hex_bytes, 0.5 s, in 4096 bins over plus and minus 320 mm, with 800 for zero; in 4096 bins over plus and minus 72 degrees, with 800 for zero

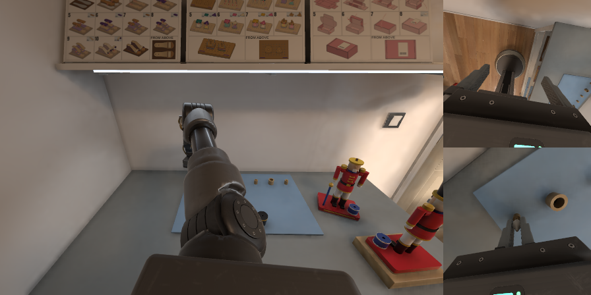R -146 590 756, 0 100 0, 96 0 -27, 15. L -403 132 -33, 0 100 0, 9 0 100, 110. Base. Head -85 28. Camera 636, 0 47 88, 100 0 0

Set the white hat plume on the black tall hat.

7898926AF804802823FFF800800800800800800000800800800800800
